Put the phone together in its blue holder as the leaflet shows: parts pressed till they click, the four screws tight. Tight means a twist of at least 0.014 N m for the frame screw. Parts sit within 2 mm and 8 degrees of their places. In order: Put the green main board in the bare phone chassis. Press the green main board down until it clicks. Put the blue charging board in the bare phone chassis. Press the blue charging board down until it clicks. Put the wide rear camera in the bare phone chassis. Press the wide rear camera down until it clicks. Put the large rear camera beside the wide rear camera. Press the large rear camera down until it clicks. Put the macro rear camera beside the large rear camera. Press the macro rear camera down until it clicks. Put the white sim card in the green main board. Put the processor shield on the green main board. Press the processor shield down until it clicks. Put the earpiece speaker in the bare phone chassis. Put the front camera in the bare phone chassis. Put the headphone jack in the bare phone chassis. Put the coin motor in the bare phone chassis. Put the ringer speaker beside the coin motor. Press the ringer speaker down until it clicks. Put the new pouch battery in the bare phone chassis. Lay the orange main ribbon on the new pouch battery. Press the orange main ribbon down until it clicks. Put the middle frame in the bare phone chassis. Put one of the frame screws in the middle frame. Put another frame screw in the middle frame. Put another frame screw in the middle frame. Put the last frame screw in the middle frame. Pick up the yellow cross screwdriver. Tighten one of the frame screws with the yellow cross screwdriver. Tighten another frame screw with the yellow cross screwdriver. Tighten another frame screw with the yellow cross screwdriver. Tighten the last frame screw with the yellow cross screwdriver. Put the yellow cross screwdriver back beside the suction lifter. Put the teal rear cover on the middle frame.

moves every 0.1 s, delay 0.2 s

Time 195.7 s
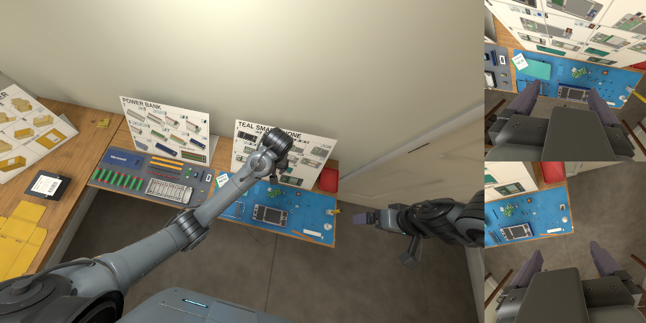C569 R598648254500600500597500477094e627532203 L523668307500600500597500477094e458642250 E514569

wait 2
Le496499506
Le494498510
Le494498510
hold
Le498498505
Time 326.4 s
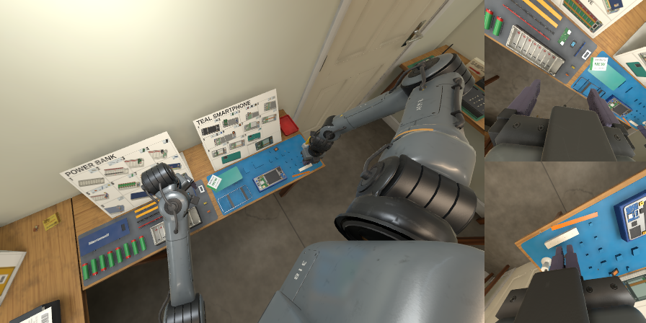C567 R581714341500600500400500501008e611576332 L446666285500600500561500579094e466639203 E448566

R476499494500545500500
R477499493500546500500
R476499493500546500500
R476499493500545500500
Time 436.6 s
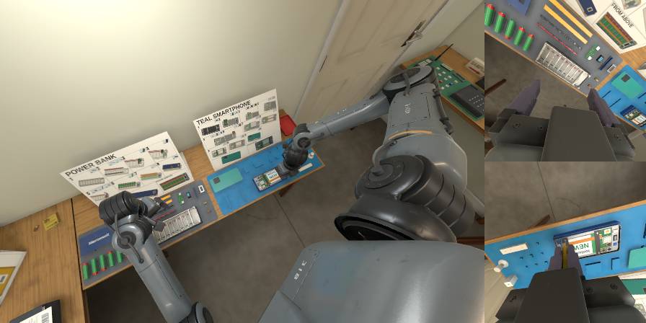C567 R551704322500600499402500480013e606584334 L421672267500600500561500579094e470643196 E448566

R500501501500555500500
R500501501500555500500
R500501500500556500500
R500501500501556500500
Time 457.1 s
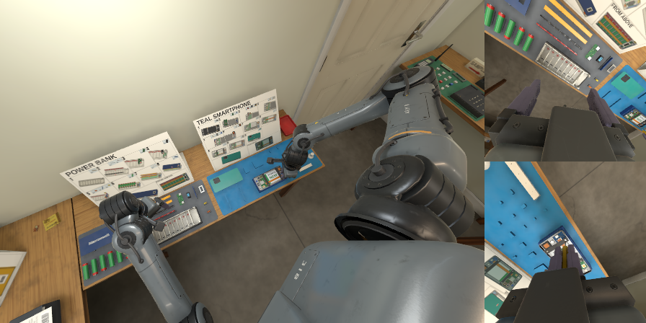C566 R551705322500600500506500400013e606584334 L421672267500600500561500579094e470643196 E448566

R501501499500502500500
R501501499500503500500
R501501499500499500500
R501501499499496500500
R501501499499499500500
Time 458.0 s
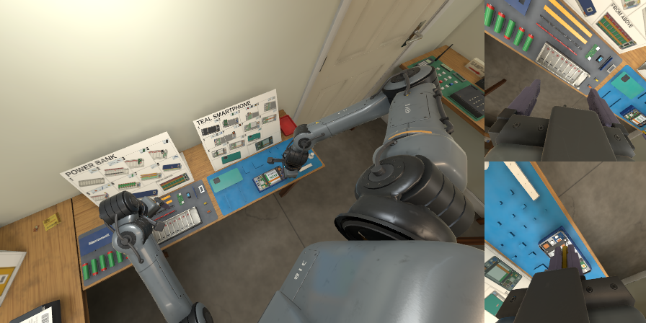C566 R551705322500600500504500400013e606584334 L421672267500600500561500579094e470643196 E448566

R500501499500503500500
R500500500
R500500500499499500500
hold
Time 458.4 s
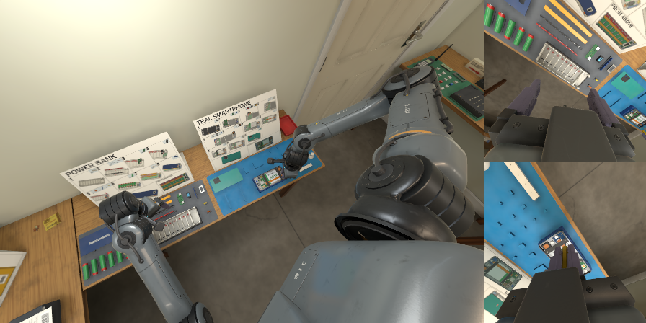C566 R552705322500600501504501400013e606583334 L421672267500600500561500579094e470643196 E448566

hold
R499501500500510499500
R499501500500520499500
R500500500500523500500
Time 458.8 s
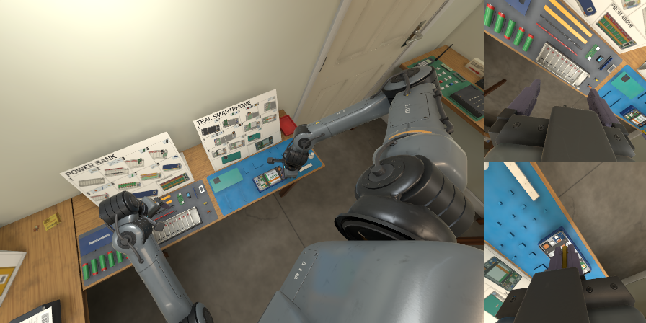C566 R552705322500600500503500400013e606584334 L421672267500600500561500579094e470643196 E448566

R500501500500522501504
R500501500500514500500
R500501500
R500501500500502500500
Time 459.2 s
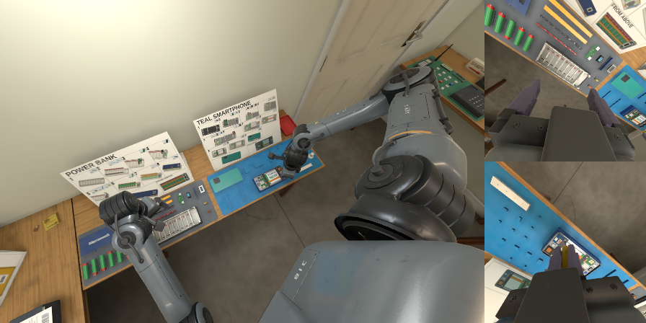C566 R551705322500600500473500404014e606584334 L421672267500600500561500579094e470643196 E448566

hold
hold
hold
hold
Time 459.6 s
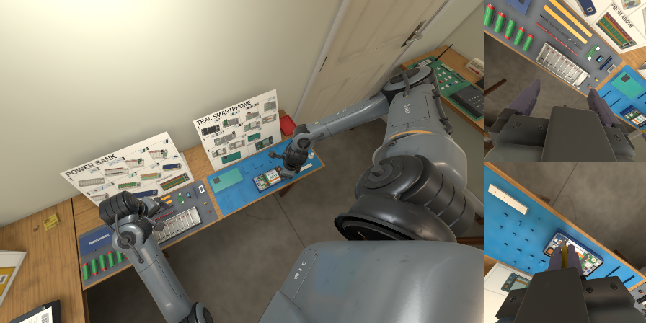C566 R551705322500600500471500404013e606584334 L421672267500600500561500579094e470643196 E448566

R500501500500512500500
R500501500500521500500e498500501
R500501500500516500500
hold
hold
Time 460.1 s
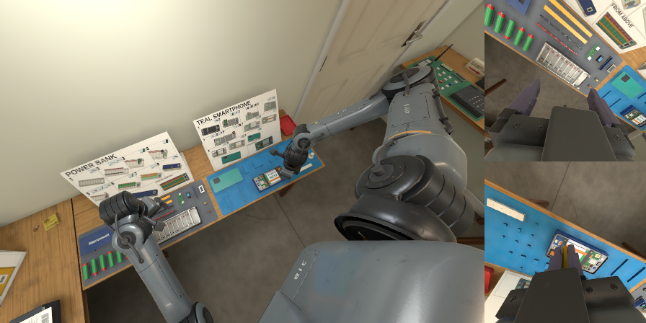C566 R551705322500600500452500412013e606584334 L421672267500600500561500579094e470643196 E448566

hold
hold
R500501500500512500500
R500501500500521500500
R500501500500515500500
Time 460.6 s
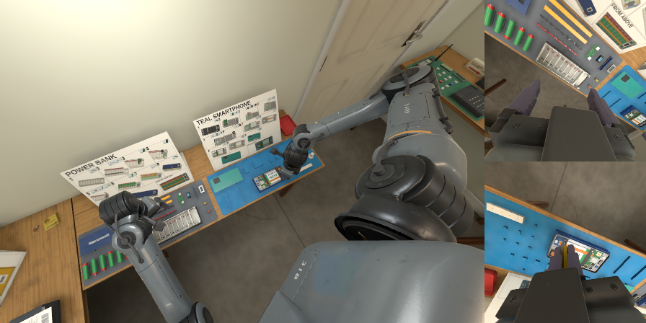C566 R551705322500600500445500416013e606583334 L421671267500600500561500579094e470643196 E448566

R500501500500506500500
hold
hold
hold
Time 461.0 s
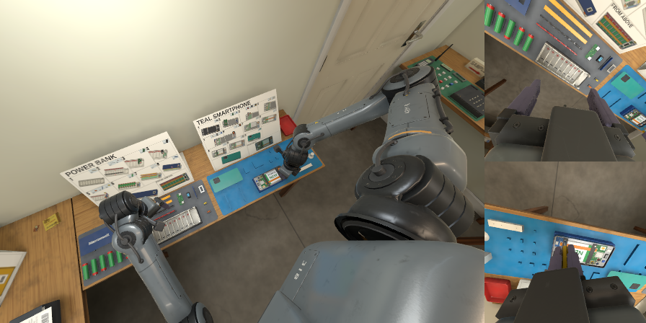C566 R551705322500600500435500424013e606583334 L421671267500600500561500579094e470643196 E448566

R500501500500512500500
R500501500500522500500
R500501500500516500500
hold
R500501500500502500500
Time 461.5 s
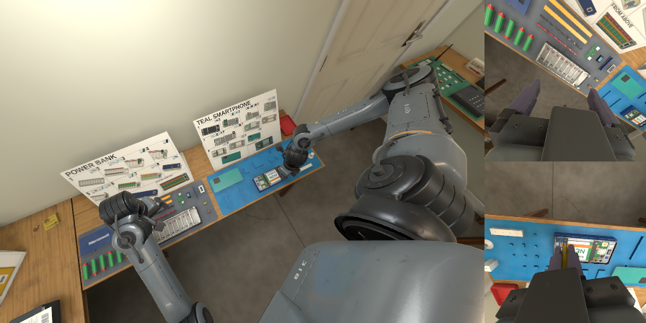C566 R551705322500600500421500438013e606584334 L421671267500600500561500579094e470643196 E448566

hold
hold
R500501500500495500500
R500501500500491500500
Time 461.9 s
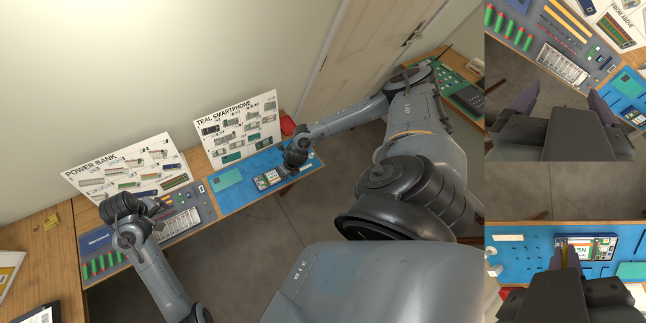C566 R551705322500600500420500440013e606584334 L421671267500600500561500579094e470643196 E448566

R500501500500493500500
hold
hold
hold
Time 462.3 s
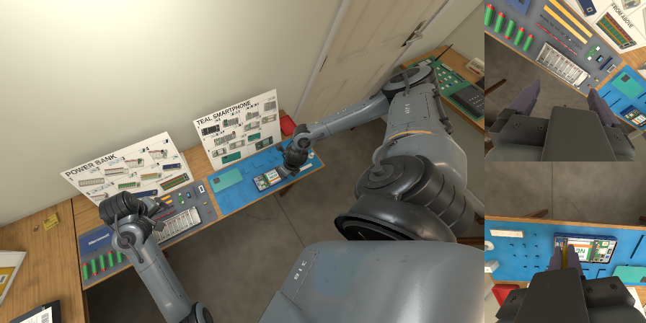C566 R551705322500600500426500433013e606584334 L421671267500600500561500579094e470643196 E448566

hold
R499495500500498500500
R496489499500493500500
R489489496500480500500
R482494494500467500500
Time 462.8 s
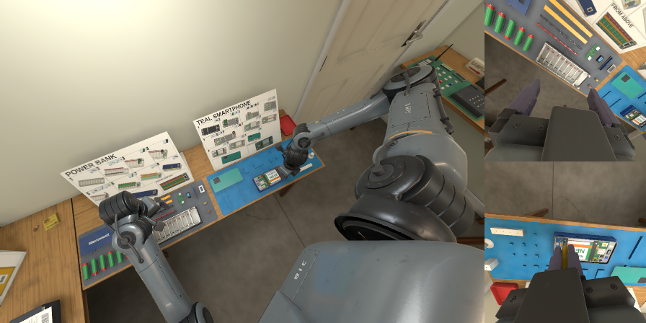C567 R551702322500600500429500429013e606583334 L421671267500600500561500579094e470643196 E448566

R477498492500459500500
R475499491500456500500
R475500492500455500500e482516505
R477501493500458500500
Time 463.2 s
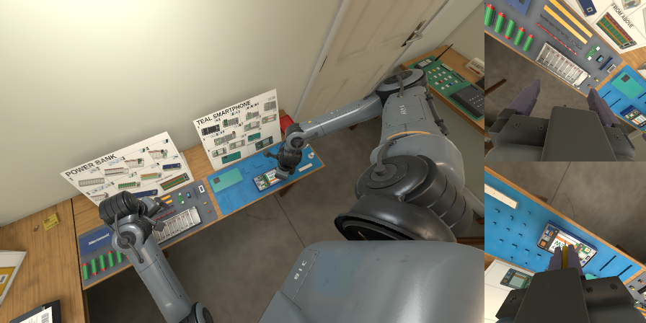C567 R540701318500600500489500401013e601588335 L421671267500600500561500579094e470643196 E448566

R483503495500468500500
R490505496500480500500
R495504498500491500500
hold
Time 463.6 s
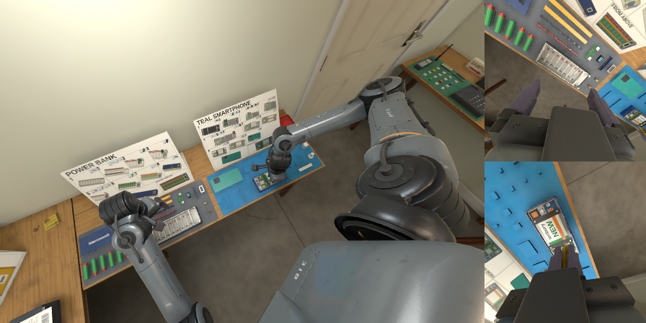C566 R534702316500600500531500405013e595594336 L421671267500600500561500579094e470643196 E448566

hold
R501500500500500500500
hold
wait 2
R500500499500494500500
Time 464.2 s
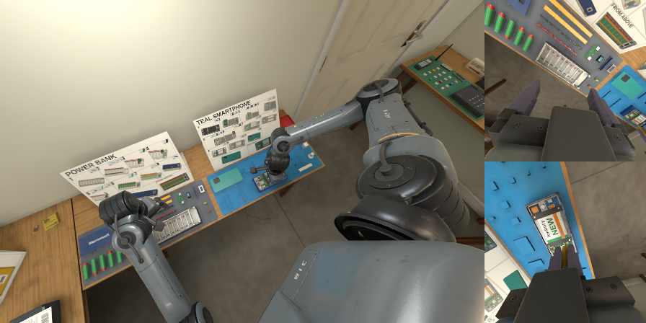C566 R534702316500600500531500405013e594594336 L421671267500600500561500579094e470643196 E448566

R500500498500488500500
R500500497500484500500
R500500497500481500500
R501500496500480500500
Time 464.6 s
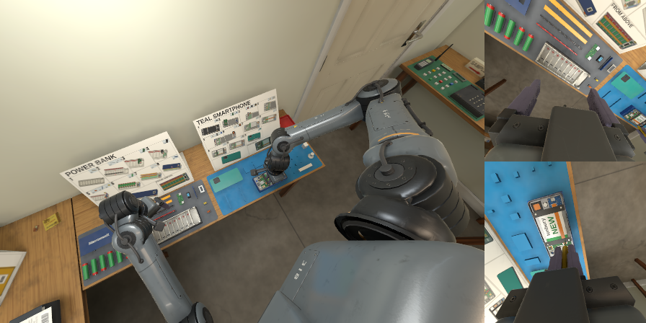C566 R534702315500600500546500411013e594594336 L421671267500600500561500579094e470643196 E448566

R501500496500480500500
R500501496500480500500
R500501497500482500500
R500502498500487500500
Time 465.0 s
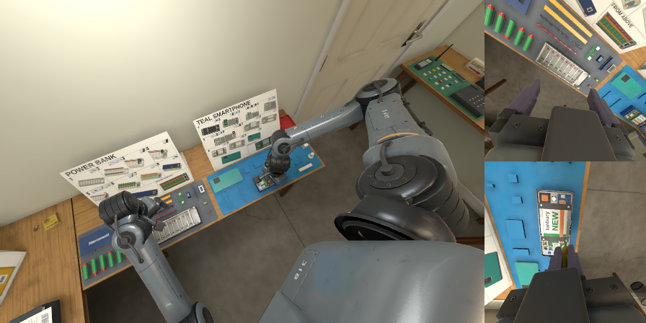C567 R534703313500600500573500432013e594595336 L421671267500600500561500579094e470643196 E448566

R500503499500493500500
R500504499500497500500
R500503499
R500502500
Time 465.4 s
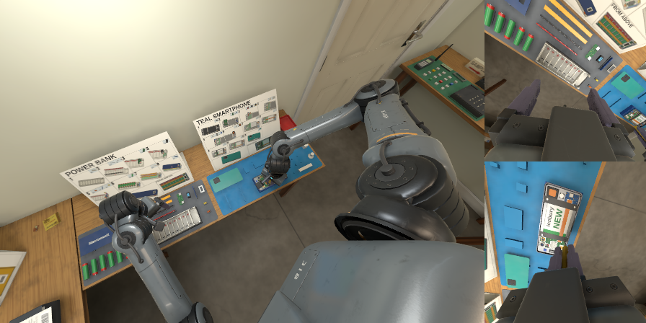C566 R534704312500600500580500440013e594595336 L421671267500600500561500579094e470643196 E448566

hold
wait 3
R500500500
R500499500500502500500
R499498500500515500500
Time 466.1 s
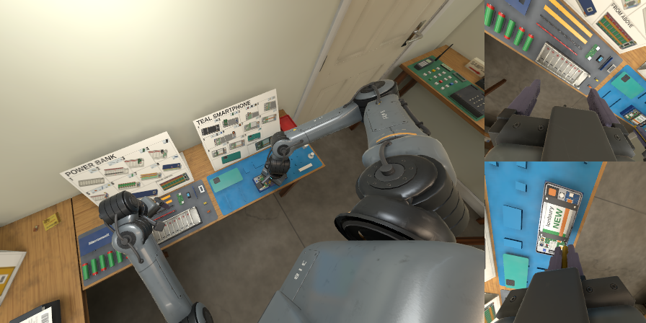C566 R534704312500600500579500439013e594595336 L421671267500600500561500579094e470643196 E448566

R499498501500528500500
R499500501500524500500
R500501500500514500500
R500502500
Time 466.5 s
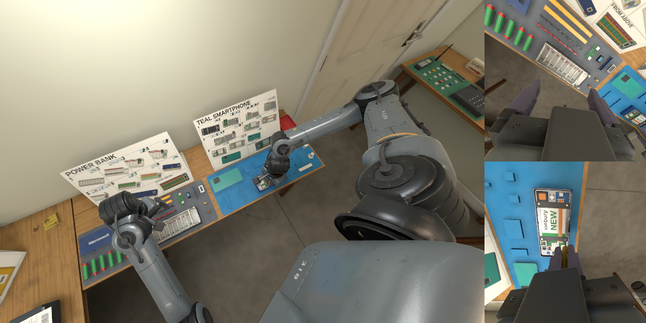C566 R534704313500600500559500419013e594596336 L421671267500600500561500579094e470643196 E448566

R500503500
R500502500500500500500
hold
hold
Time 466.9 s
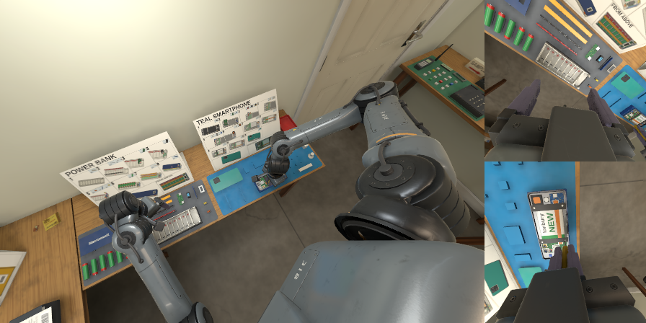C566 R534704313500600500554500416013e594596336 L421671267500600500561500579094e470643196 E448566

R500501500500514500500
R500501500500529500500
R500501500500541500500
R500501500500549500500
R500501500500553500500
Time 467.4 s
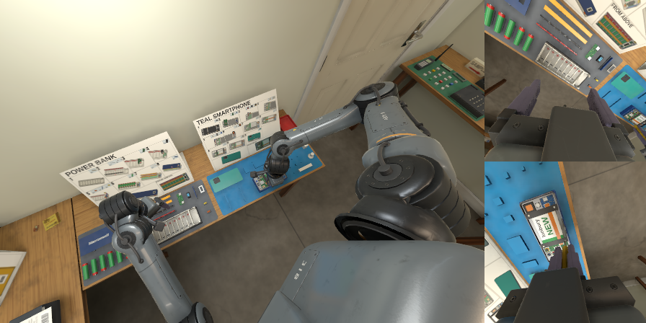C566 R534704313500600500519500402013e594597335 L421671267500600500561500579094e470643196 E448566

R500501500501555500500
R500501500501555500500
R500501501500554500500e501500500
R500501501500554500500
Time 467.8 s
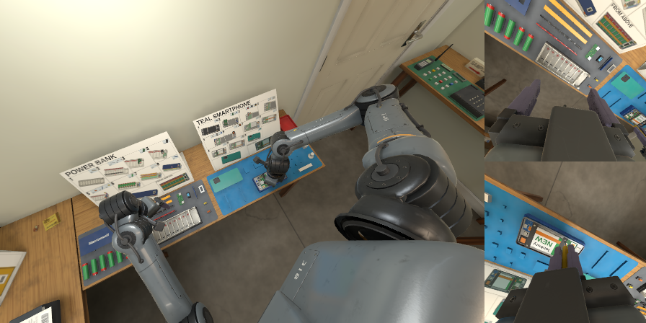C566 R534704313500600500441501419013e595598334 L421671267500600500561500579094e470643196 E448566

R500501500500554500500
R500501500501554500500
R500501500500554500500
R500501500500555500500
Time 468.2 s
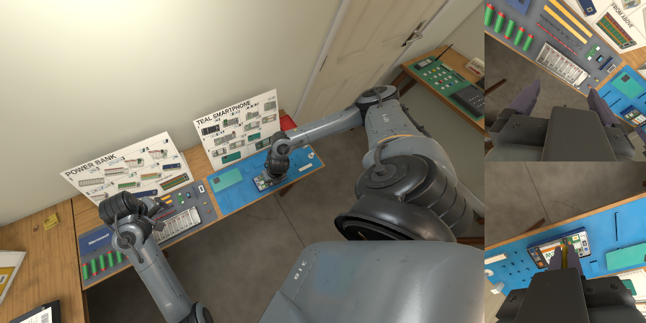C566 R534704313500600500400501498013e596599334 L421671267500600500561500579094e470643196 E448566

R500501500500555500500
R500501500500554500500
R500501500500554500500
R500501500501554500500
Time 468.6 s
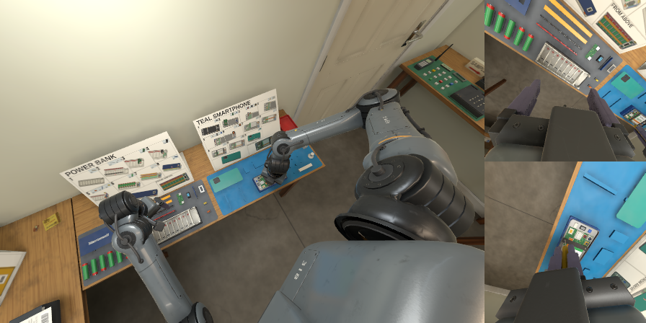C566 R534704313500600500431501572013e597600333 L421671267500600500561500579094e470643196 E448566

R500501500501554500500
R500500500500554500500
R500500500500554501500e502500498
R500501500500554500500
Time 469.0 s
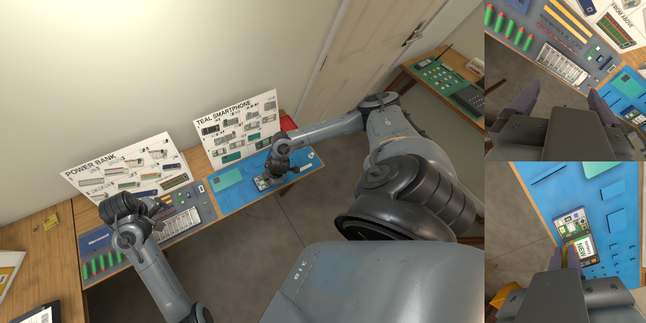C567 R534704313500600500495500600013e598601331 L421671267500600500561500579094e470643196 E448566

R500500500500554500500
R500500500500554500500
R500500500500553500500
R500500500500547500500
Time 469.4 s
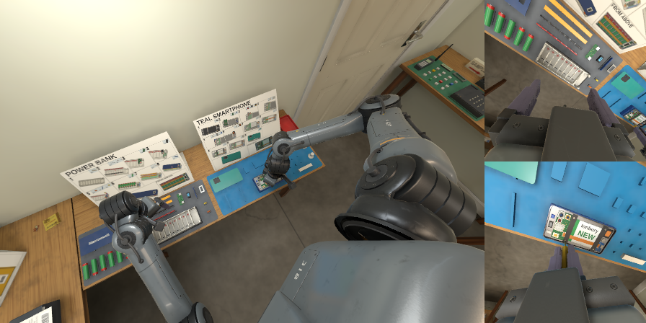C566 R534705313500600500570500571013e599602330 L421672267500600500561500579094e470643196 E448566

R500500500500538500500
hold
R500500500500502500500
R500498500
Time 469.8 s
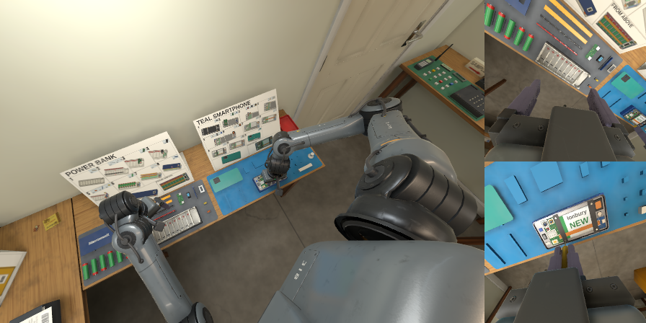C567 R534705313500600500597500525013e600603329 L421671267500600500561500579094e470643196 E448566

R500497500501497500500
R500498500500486500500
R500499500500472500500
R500500500500458500500
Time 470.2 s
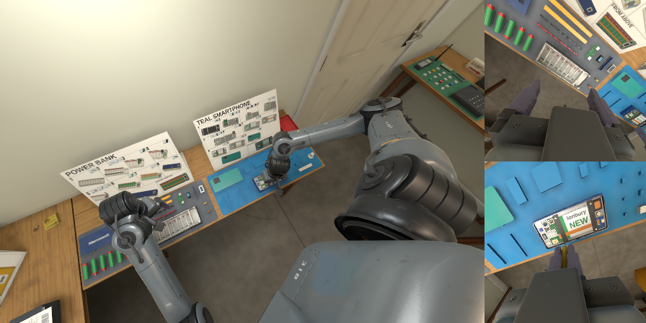C566 R534704313500600500593500536013e600603330 L421671267500600500561500579094e470643196 E448566

R500500500500449500500
R500500501500446500500
R501500500500446500500e496494505
R500500500500445500500
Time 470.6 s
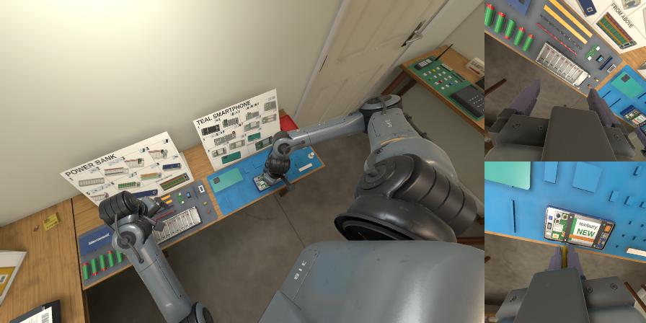C567 R534704313500600500547500588013e599602331 L421671267500600500561500579094e470643196 E448566

R500500501500445500500
R500500500500445500500
R500500500500445500500
R500500500500445500500
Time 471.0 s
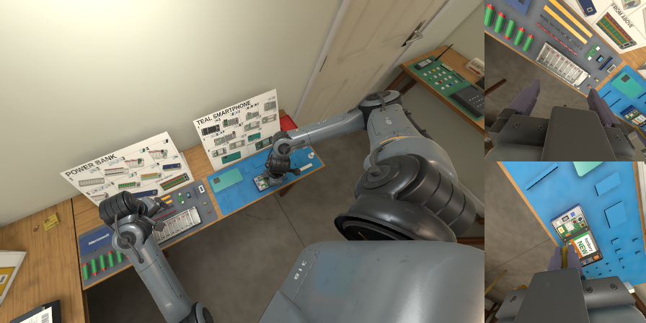C566 R534704313500600500465500594013e598600332 L421671267500600500561500579094e470643196 E448566

R499500501500445500500
R499500501500445500500
R499500500500445500500
R500500500500445500500
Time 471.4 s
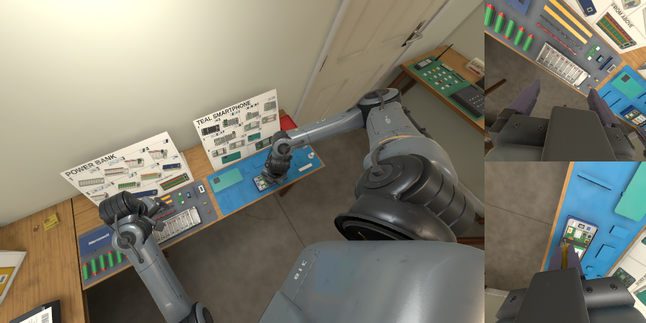C566 R534704313500600500404500527013e597599333 L421671267500600500561500579094e470643196 E448566

R500499500500446500500
R500499500500445500500
R500500500500445500500
R500500500500445500500
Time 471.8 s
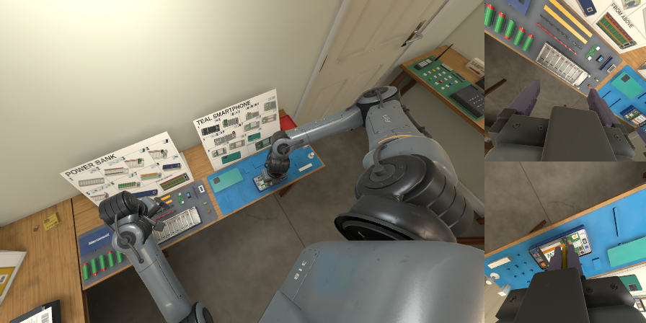C567 R534704313500600500416500446013e596598334 L421671267500600500561500579094e470643196 E448566

R500500500500445500500
R500500499500445500500
R499500499500446500500
R500500500499452500500e497495504
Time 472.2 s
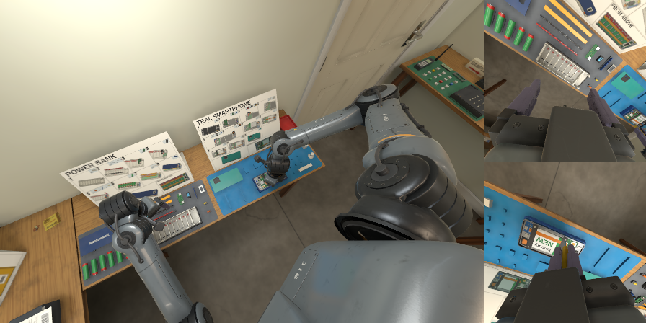C566 R534704313500600500483500401013e595597335 L421671267500600500561500579094e470643196 E448566

R500500500499462500500
R500500501500479500500
R500501499500495500500
R500502499
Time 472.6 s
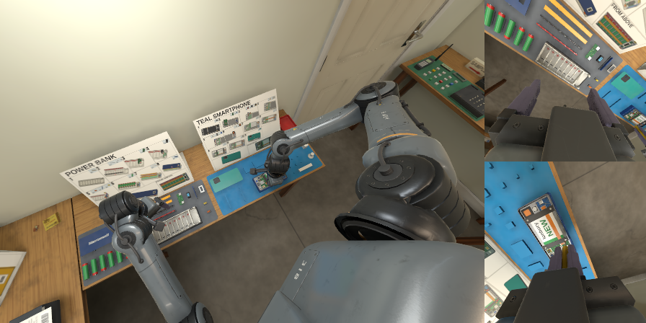C566 R534704313500600500528500404013e594596336 L421671267500600500561500579094e470643196 E448566

R500503500
R500502500500501500500
hold
hold
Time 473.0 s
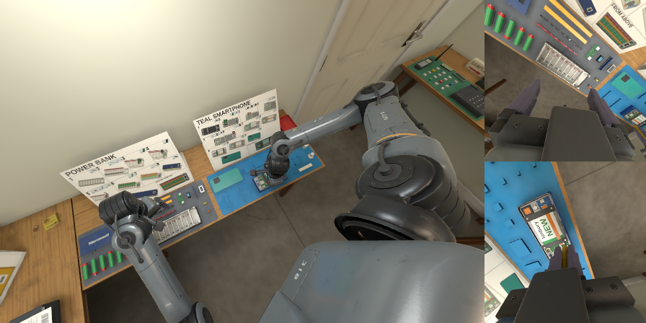C566 R534704313500600500527500404013e594596336 L421671267500600500561500579094e470643196 E448566

R500501500500502500500
R501501500
R501501500500499500500
R501501499500496500500
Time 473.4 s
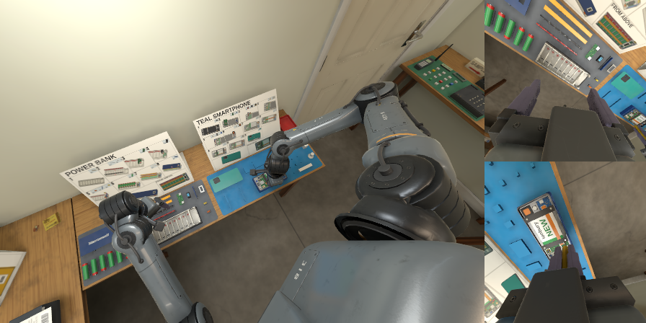C566 R534704313500600500526500403013e594596336 L421671267500600500561500579094e470643196 E448566

R501501499500499500500
R502501499500504500500
R502501499500501500500
R501501500500497500500
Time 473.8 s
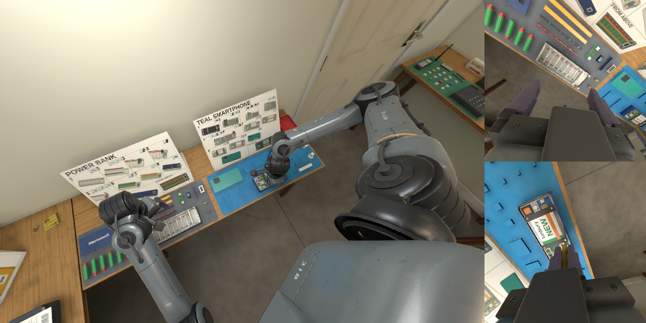C566 R534704313500600500526500403013e595596336 L421671267500600500561500579094e470643196 E448566

R501501500500499499500
R500501500500503499500
hold
R499500500500499500500
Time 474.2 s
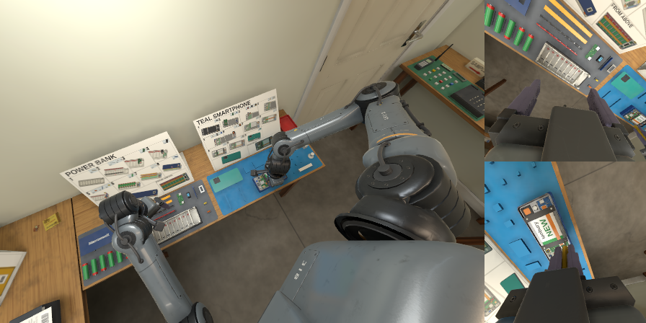C566 R534704313500600500526500404013e594596336 L421671267500600500561500579094e470643196 E448566

hold
hold
hold
R500500500500514500500
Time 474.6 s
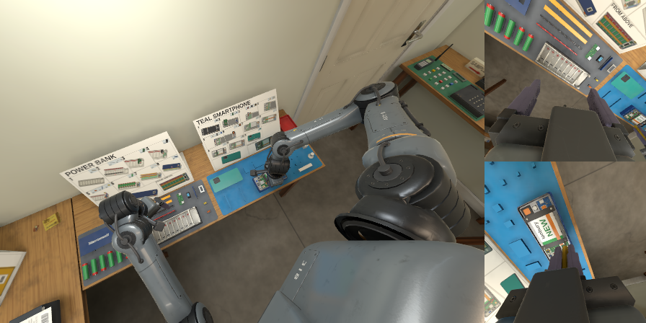C566 R534704313500600500527500404013e594596336 L421671267500600500561500579094e470643196 E448566

R500500501500530500500
R500500501500542500500
R500500501500550501500
R500500501500554501500
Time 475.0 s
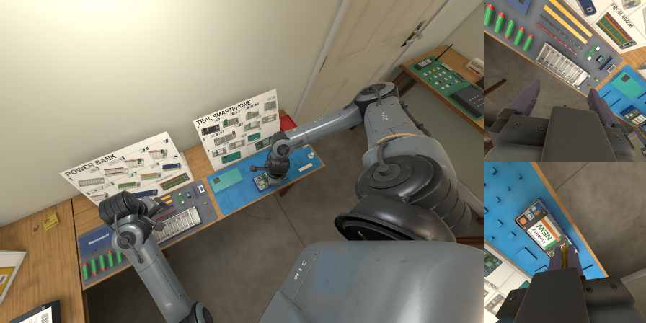C566 R534704313500600500478500402013e595597335 L421671267500600500561500579094e470643196 E448566

R500500500500555500500
R500500500500555499500
R500500500500555500500
R500501500500556500500
